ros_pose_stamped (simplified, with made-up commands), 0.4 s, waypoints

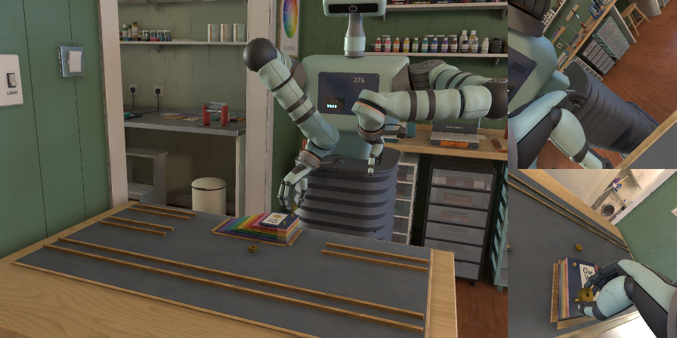R 383 -70 869, 0 0 -100, 76 -65 0, 19, tips 13 24 104, 20 56 105, 5 55 105. L 329 131 980, -2 -4 -100, 100 1 -2, 81, tips 13 25 94, 18 -104 95, 3 -104 96. Base. Camera 1516 287 1267, -89 -38 -24, -39 92 2
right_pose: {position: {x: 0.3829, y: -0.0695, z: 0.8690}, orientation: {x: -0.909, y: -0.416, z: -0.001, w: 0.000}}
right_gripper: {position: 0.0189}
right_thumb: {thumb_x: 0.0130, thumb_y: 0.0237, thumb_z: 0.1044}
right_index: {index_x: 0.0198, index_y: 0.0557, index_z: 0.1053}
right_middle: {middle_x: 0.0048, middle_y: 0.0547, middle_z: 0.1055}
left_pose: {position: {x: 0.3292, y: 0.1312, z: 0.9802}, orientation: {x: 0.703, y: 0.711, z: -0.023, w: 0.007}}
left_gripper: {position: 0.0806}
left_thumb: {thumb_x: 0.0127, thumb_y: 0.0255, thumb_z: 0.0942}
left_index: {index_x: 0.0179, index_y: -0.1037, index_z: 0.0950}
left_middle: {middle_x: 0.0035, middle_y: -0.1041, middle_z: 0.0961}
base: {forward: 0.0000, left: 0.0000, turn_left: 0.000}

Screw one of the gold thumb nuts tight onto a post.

right_pose: {position: {x: 0.3813, y: -0.0697, z: 0.8596}, orientation: {x: -0.909, y: -0.416, z: -0.001, w: 0.001}}
right_gripper: {position: 0.0035}
right_thumb: {thumb_x: 0.0137, thumb_y: 0.0313, thumb_z: 0.1025}
right_index: {index_x: 0.0193, index_y: 0.0508, index_z: 0.1041}
right_middle: {middle_x: 0.0048, middle_y: 0.0512, middle_z: 0.1042}
left_pose: {position: {x: 0.3291, y: 0.1312, z: 0.9804}, orientation: {x: 0.703, y: 0.711, z: -0.023, w: 0.007}}
left_thumb: {thumb_x: 0.0126, thumb_y: 0.0251, thumb_z: 0.0944}
left_index: {index_x: 0.0179, index_y: -0.1038, index_z: 0.0949}
left_middle: {middle_x: 0.0035, middle_y: -0.1040, middle_z: 0.0959}
base: {forward: -0.0001, left: 0.0001, turn_left: 0.000}
